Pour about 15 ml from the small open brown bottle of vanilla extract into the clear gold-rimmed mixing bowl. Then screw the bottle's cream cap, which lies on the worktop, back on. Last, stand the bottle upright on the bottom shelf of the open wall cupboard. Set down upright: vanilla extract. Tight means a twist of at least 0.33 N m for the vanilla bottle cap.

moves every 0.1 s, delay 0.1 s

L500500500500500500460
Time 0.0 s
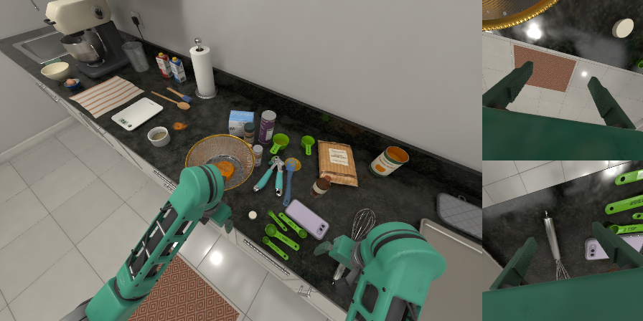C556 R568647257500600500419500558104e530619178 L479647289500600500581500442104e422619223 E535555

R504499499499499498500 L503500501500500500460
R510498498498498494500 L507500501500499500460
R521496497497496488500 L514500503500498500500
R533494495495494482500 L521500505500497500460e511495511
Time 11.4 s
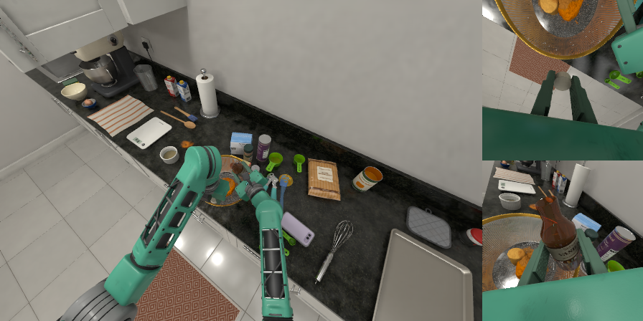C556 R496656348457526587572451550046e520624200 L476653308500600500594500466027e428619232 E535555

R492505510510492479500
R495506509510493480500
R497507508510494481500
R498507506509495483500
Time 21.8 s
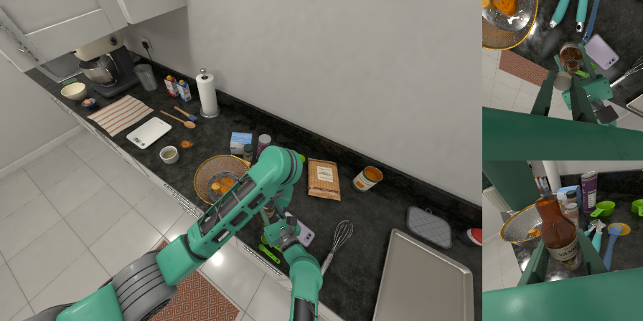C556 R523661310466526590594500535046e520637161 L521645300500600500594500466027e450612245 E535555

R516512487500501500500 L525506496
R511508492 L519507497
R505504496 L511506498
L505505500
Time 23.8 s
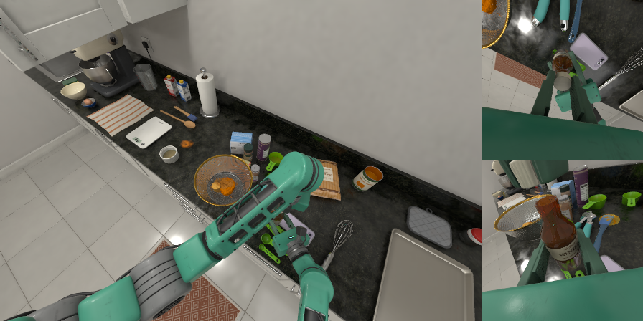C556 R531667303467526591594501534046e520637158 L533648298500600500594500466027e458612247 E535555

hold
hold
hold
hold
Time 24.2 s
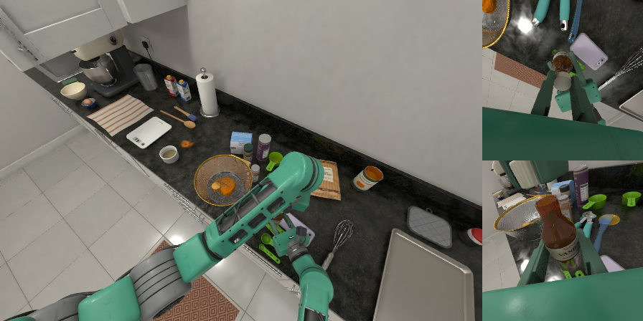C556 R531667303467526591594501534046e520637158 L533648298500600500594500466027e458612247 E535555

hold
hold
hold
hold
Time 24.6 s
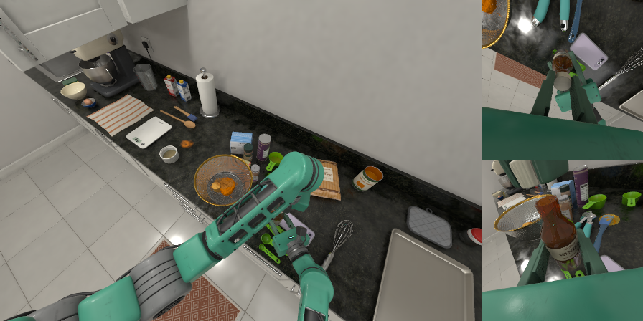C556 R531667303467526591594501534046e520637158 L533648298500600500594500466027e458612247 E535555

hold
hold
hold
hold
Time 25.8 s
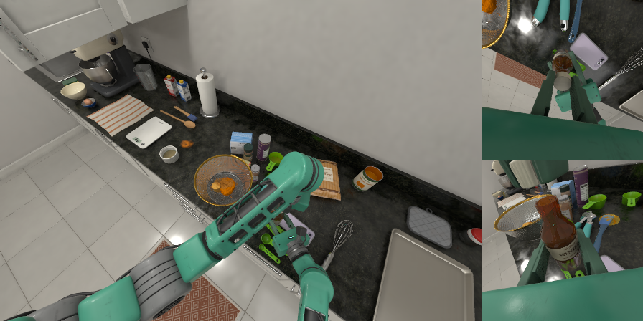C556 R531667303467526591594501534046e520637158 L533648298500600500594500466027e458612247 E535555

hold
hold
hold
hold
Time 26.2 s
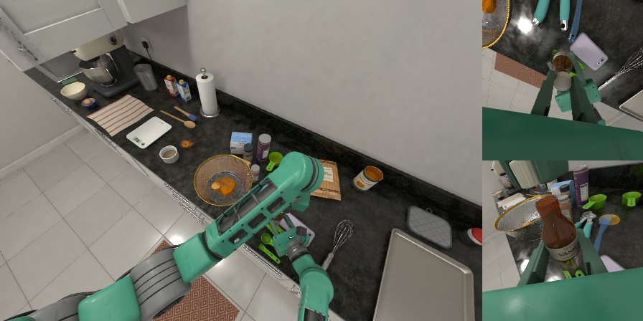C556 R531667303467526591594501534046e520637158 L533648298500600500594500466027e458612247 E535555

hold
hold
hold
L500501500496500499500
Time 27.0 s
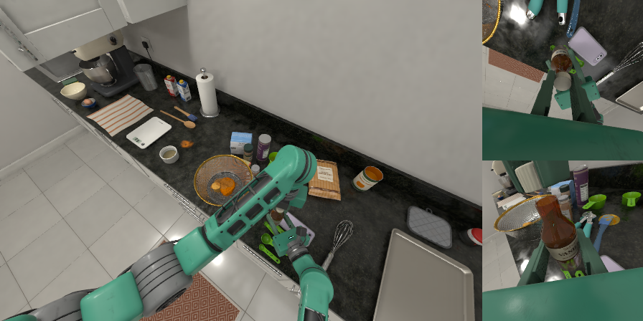C556 R531667303467526591594501534046e520637158 L533649298503599490594494466027e458611249 E535555

L500506500494500498500
L501504500497500499500
L500504499
L500503498
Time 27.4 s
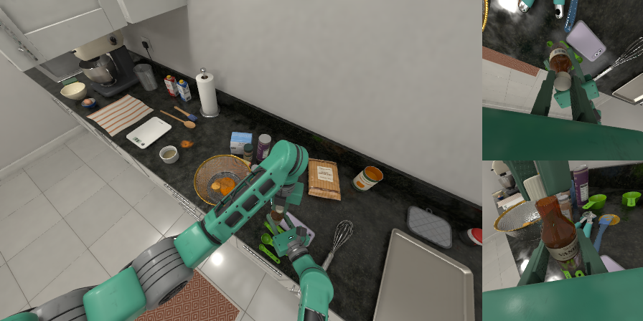C556 R531667303467526591594501534046e520637158 L533651298507598480593487467027e458611252 E535555

L501502497
L501501497501500500500
L501501498502500501500
L501502499505500502500
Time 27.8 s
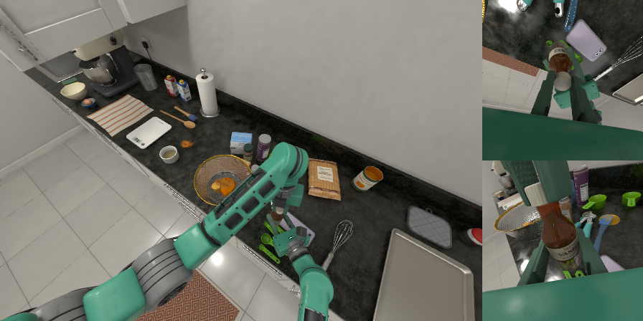C556 R531667303467526591594501534046e520637158 L534652297507598481593487467027e457612251 E535555

L501502500508500503500
L500503501509500503500
L499504502509500503500
L499504502508500503500
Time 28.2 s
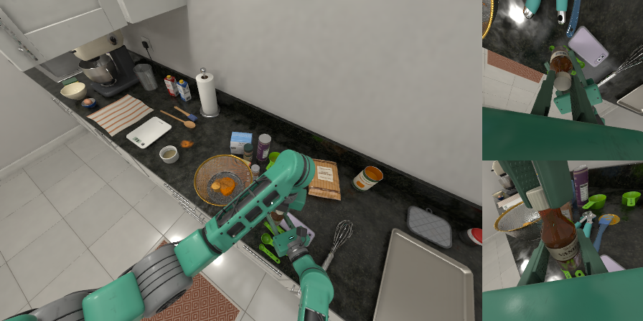C556 R531667303467526591594501534046e520637158 L534653297503599490594494466027e457613249 E535555

L499504502507500502500
hold
hold
hold
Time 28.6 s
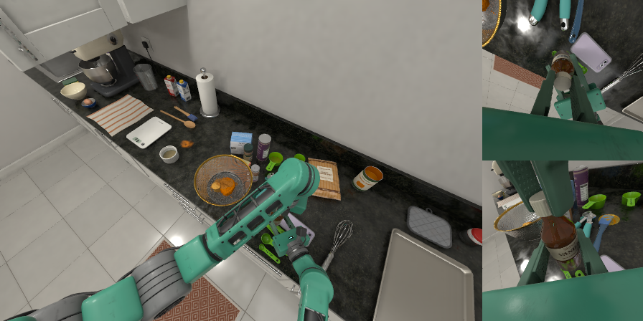C556 R531667303467526591594500534046e520637158 L533654298500600499594500466027e457614247 E535555

hold
hold
hold
hold
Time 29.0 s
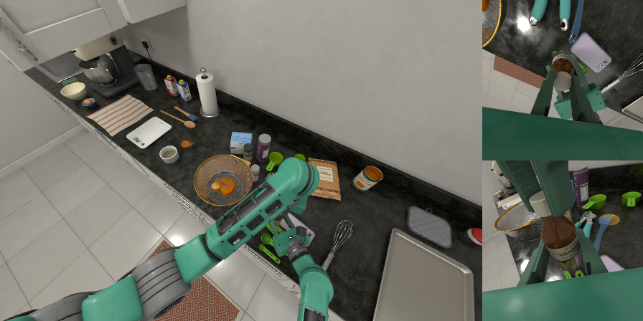C556 R531667303467526591594501534046e520637158 L533654298500600499594500466027e457614247 E535555

hold
L501501500500510500500
L501502500500522500500
L501502500501536500500
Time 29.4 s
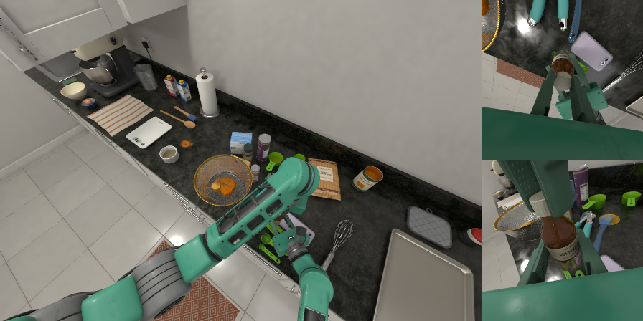C556 R531667303467526591594501534046e520637158 L533654298500600499592500462027e457614247 E535555

L500501500501547500500e499494498
Re500500500 L500501500500552499500
Re500501500 L501501501500554499500e498492498
L500503500500554500500
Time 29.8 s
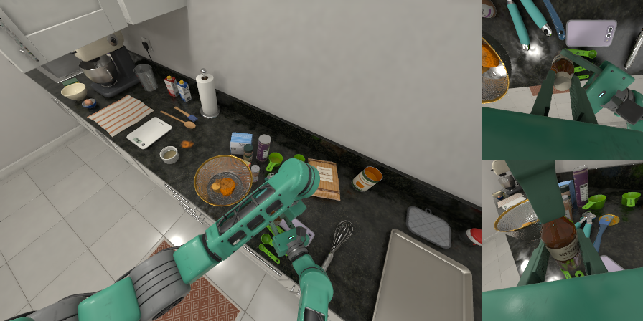C556 R531667304467526591594500534046e520636158 L533655298500600499545499411027e457612246 E535555

L500501500501554500500
L501501500500554499500
L500501500500554499500
L500501500500554499500
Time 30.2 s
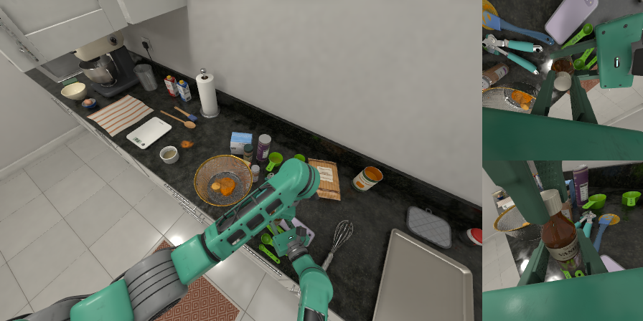C556 R531667303467526591594501534046e520637158 L533655298500600499469499405027e457610246 E535555

L500501500500554499500
Re500500499 L500501500500553500500e498491498
L500501500500553500500
L500501500500554499500
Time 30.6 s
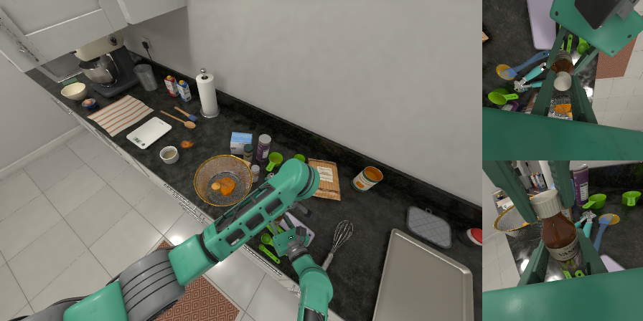C556 R531667303467526591594501534046e520637158 L533655298499600500412499453027e456607246 E535555

L500502500500553499500
L500501500500553500500
L500501500500554500500
L500501500500554500500
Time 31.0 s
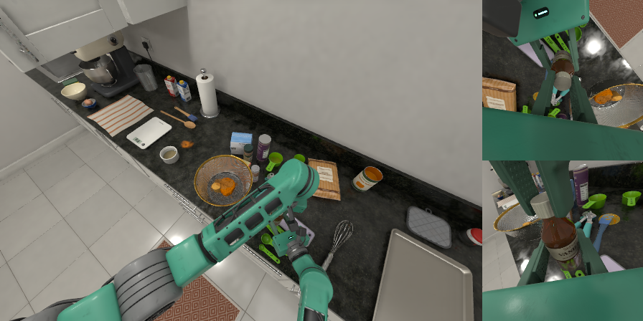C556 R531667304467526591594501534046e520637158 L533656298500600500404500528027e455604245 E535555

Re500501500 L500502500500553500500e499490499
L500501500500554500500
L500501500500553500500
L500501500499553500500
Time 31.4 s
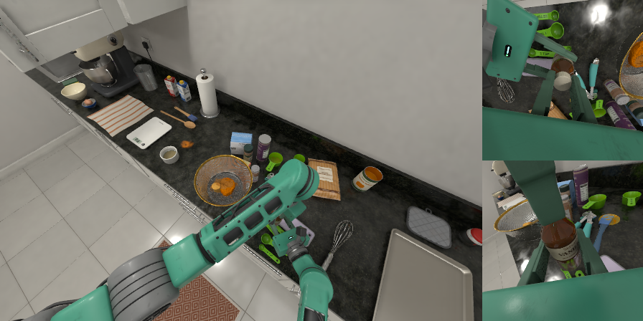C556 R531667304467526591594501534046e520637158 L533656298500600500451500587027e455600245 E535555

L500502500499553500500
R500499500 L500501501500554500500
L500501500500552500500
L500502500500545500500
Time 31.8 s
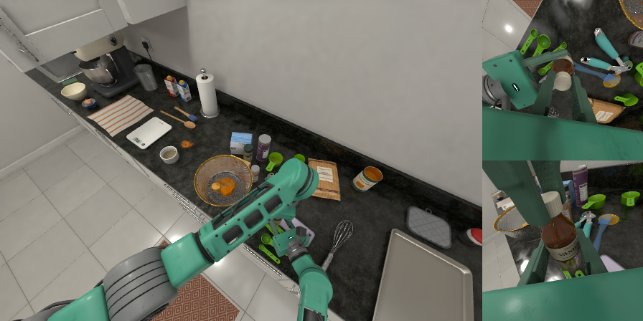C556 R531667304468526591594501533046e520638158 L533656298500600500515500599027e455598245 E535555

L500501500500535500500e500499500
L500501500500521500500
L500501500500509500500
hold
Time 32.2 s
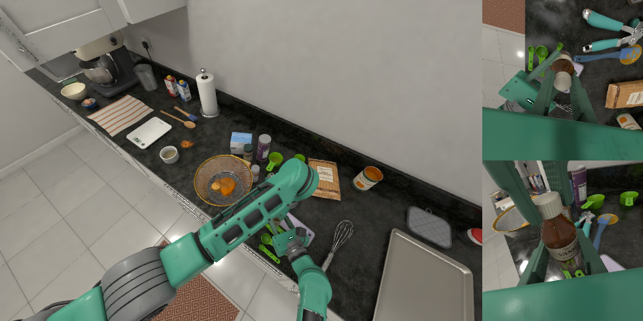C556 R531667303469526591595501532046e519637157 L533656298500600500560500580027e455596245 E535555

hold
L500501500500502500519
hold
hold
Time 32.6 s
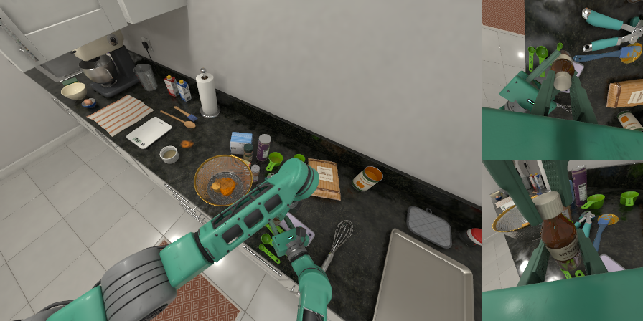C556 R531667303469526591595501532046e519637157 L533655298500600500561500580027e455596245 E535555

hold
hold
hold
hold
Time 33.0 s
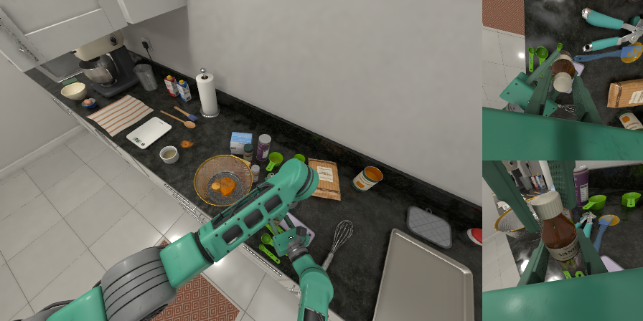C556 R531667304467526591594501534046e520637158 L533656298500600500562500579041e455596245 E535555

hold
hold
hold
R500501500500501500500 L500496501
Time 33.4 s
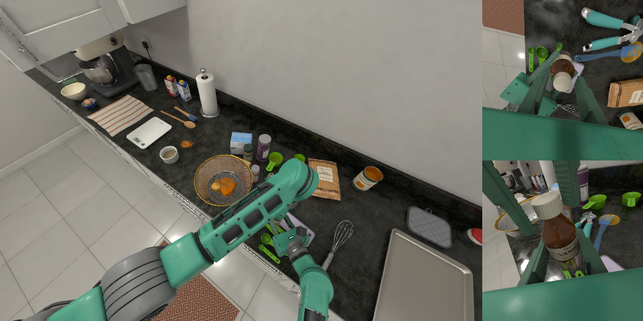C556 R531667303467526591594501534046e520637158 L533656298500600500562500579046e455596245 E535555

L499492501
R500501499500501500500 L497487501501499500500
Re499499498 L493484501501497500500e495502498
R500500500 L484482501500495500500e490507497
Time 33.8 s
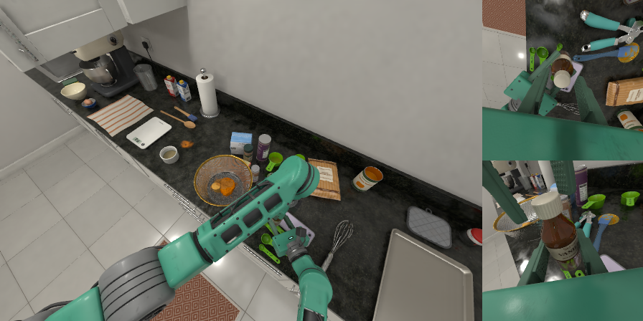C556 R531667303468526591594501533046e519638157 L532652298500600500561500579046e454596245 E535555

Re500501500 L474484502500492500500e485513495
Re500500500 L463488503500488500500e478517492
Re500498500 L455491504500485500500e474517490
Re500498500 L449495504499484501500e472516488
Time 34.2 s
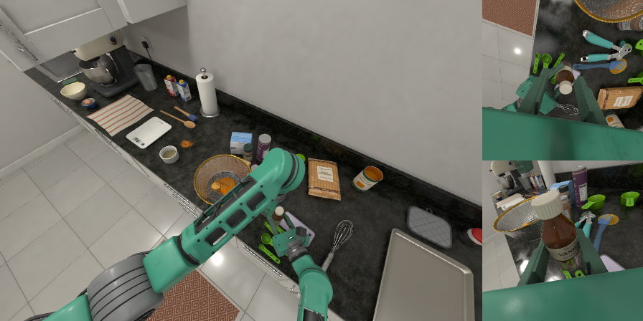C556 R531667303468526591594501533046e519637157 L520645299501600501550499587046e448600242 E535555

R501498499500501500500e500498500 L448496504499484501500e473515487
R503492496e498499495 L449497503500484501500e473512485
R506485491500502500500e497500490 L448498501500483501500e474512483
R510476486500503500500e495499485 L448499499499483501500e475510481
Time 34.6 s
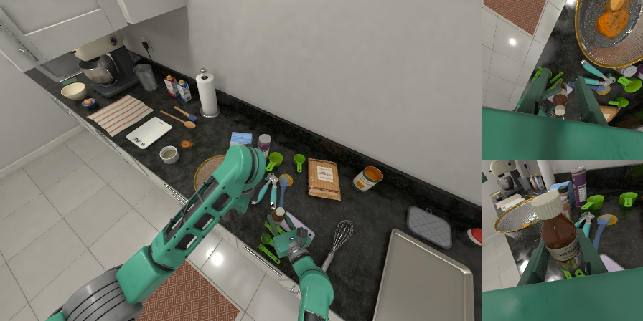C556 R532665302469526591595501532046e519637157 L499644300501600501528499596046e436607236 E535555

R513469481500503500500e493498482 L448500497499484500500
R515462478500504500500e492497481 L448503494500484501500
R515460476500504500500e491496481 L450504493500484501500
R516457476500504500500e490496483 L454503493500486501500
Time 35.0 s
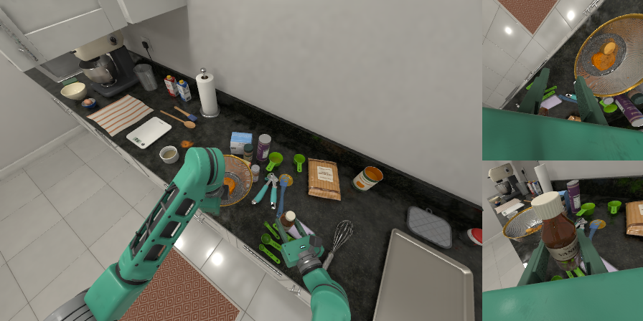C556 R536654295473526593596501528046e516636149 L480644299501600501508499600046e426610227 E535555

R518456476500505500500e490495485 L460503495500488501500
R517457476500505500500e491495488 L472503496499491501500
R517458476500504500500e491496490 L481502497499494501500
R515462479501503499500 L491501498500497501500
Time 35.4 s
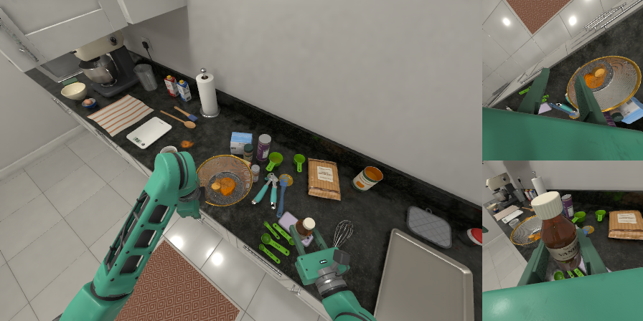C556 R544634283480526594598501521046e512634143 L463645297501600500489500599046e420611218 E535555

R513467482501503500500
R509477487500503500500 L500500500
R506485491
R503492496
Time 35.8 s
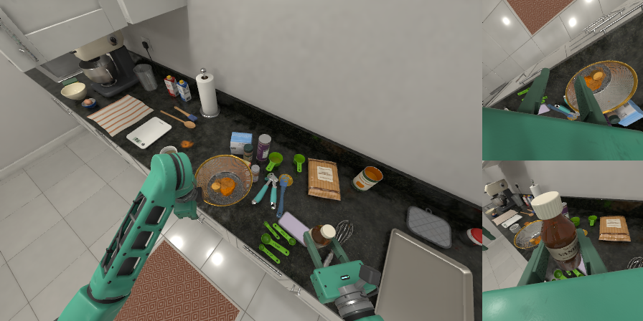C556 R549623277484526595599500517046e509633141 L462645297500600500488500599046e419611217 E535555

hold
hold
hold
E509491
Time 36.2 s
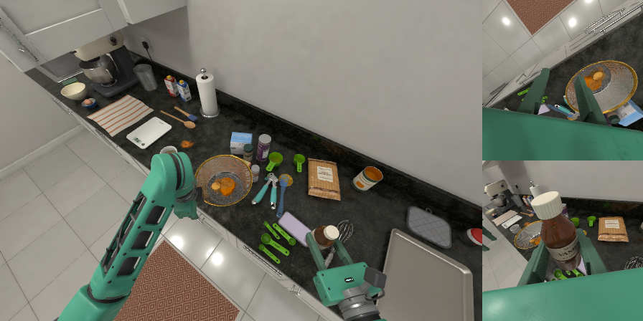C556 R549621276484526595599500516046e509633141 L462645297500600500488500599046e419611217 E535555

E533467
E565435
E592409
E601400
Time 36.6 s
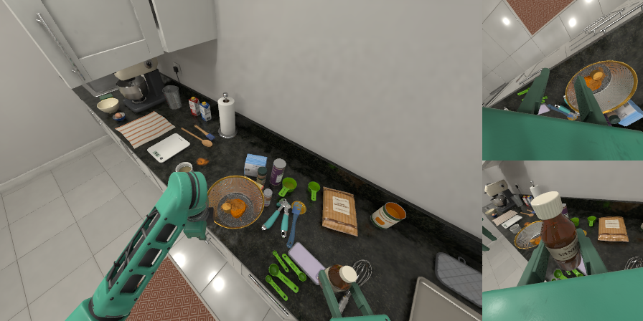C547 R556624265500526597600500500046e495636138 L473649300500600500504500600046e418614228 E545546

E588412
E557443
hold
hold
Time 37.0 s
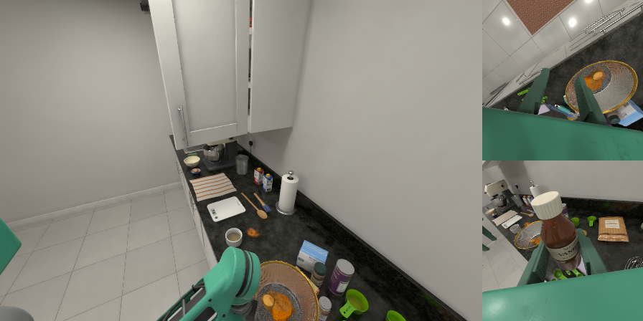C527 R566633241533526591594500466046e465645143 L499657302500600500538500593046e423623253 E565526

hold
hold
hold
hold
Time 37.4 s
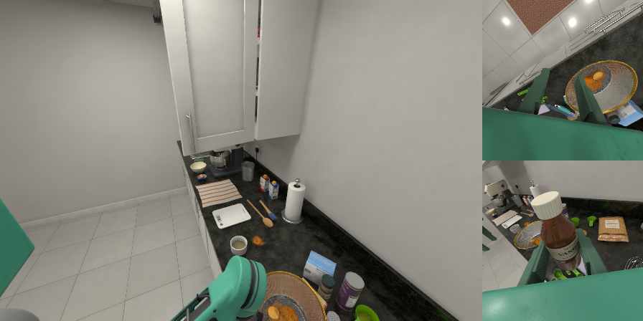C526 R566633240534526590593500464046e463645143 L501658302500600500540500592046e424623255 E566525

hold
B499504500
B498510500
B496518500
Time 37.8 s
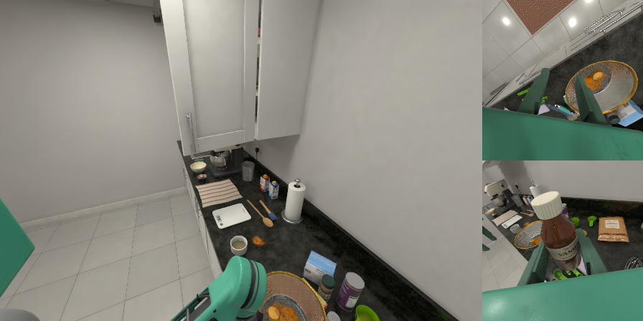C526 R566633239534526590593500464046e463645143 L501658302500600500540500592046e424623254 E566525

B494525500
B493532500
B491538500
B490544500
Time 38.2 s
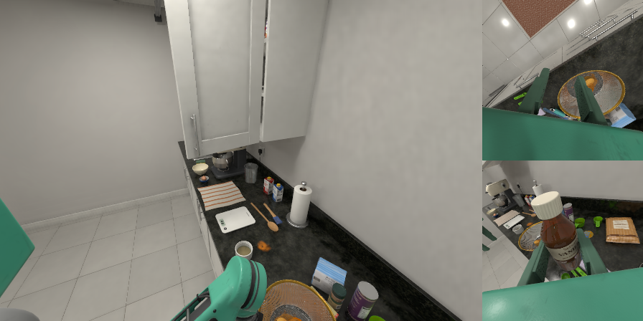C526 R566633239534526590593500464046e463645143 L501658302500600500540500592046e424623255 E566525

B489550500
B488555500
B486559500
B485563500
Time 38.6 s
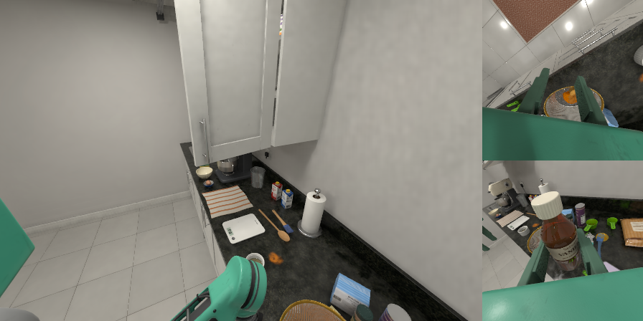C526 R566633240534526590593500464046e465645141 L501658302500600500540500592046e426623252 E566525

B485567500
B485568500
B484569500
B484570500
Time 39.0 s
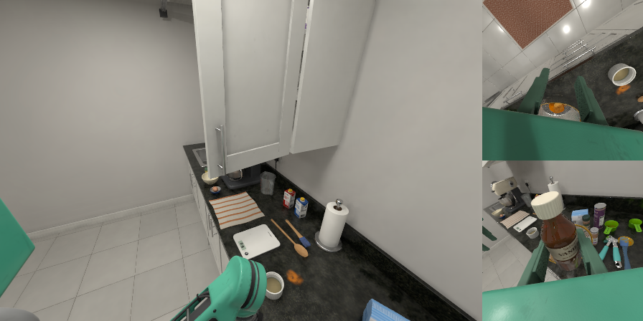C526 R566633240534526590593500464046e465645140 L501658302500600500540500592046e426623252 E566525

B484570501
B484570501
B485568500
B486565500
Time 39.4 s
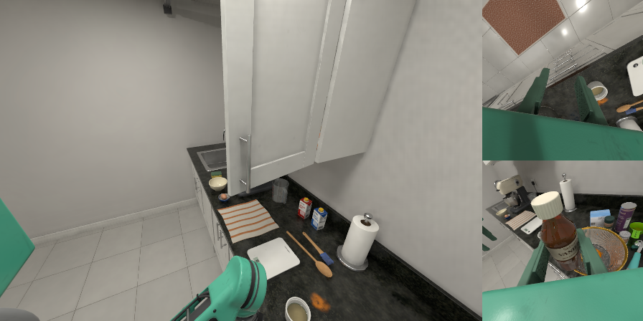C526 R566633240534526590593500464046e465645140 L501658302500600500540500592046e426623251 E566525

B486562500
B486558500
B487554500
B489549500
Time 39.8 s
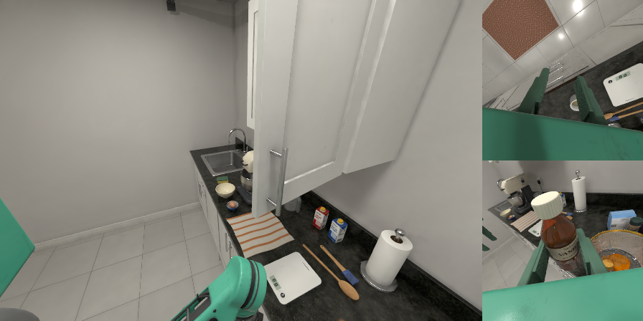C525 R566633240535526590593500464046e465645141 L501658302500600500540500592046e426623252 E566525

B491543500
B492537500
B493530500
B495523500
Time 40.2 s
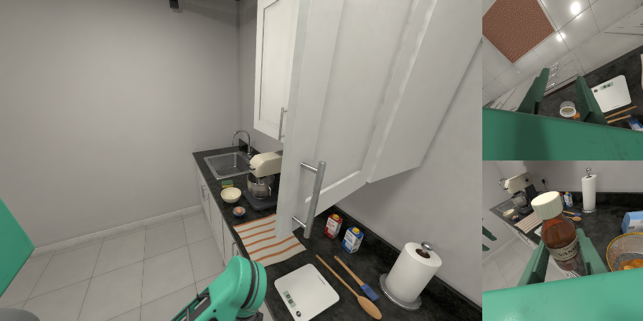C525 R566633240535526590593500464046e464645142 L501658302500600500540500592046e425623253 E566525

B496516500
B498509500
B499504500
B501505500
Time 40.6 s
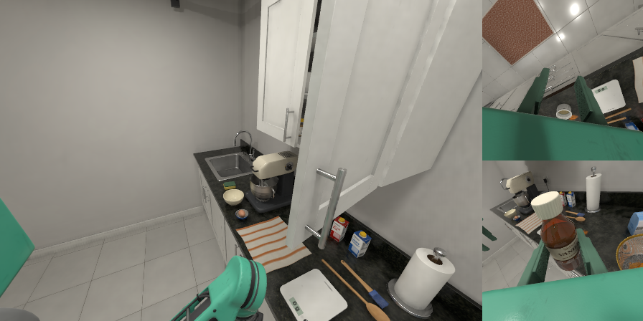C525 R566633240535526590593500464046e463645143 L501658302500600500540500592046e424623255 E566525

B501510500
B502516500
B502522500
B503528500
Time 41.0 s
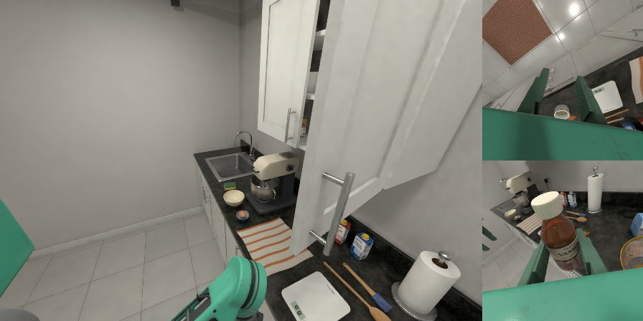C526 R566633239534526590593500464046e463645142 L501658302500600500540500592046e424623254 E566525

B503533500
B504538500
B505542500
B505547500
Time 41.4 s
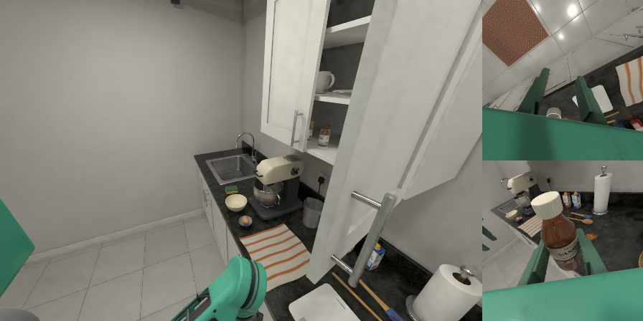C526 R566633239534526590593500464046e464645141 L501658302500600500540500592046e425623252 E566525

B506552500
B506555500
B506559500
B506562500
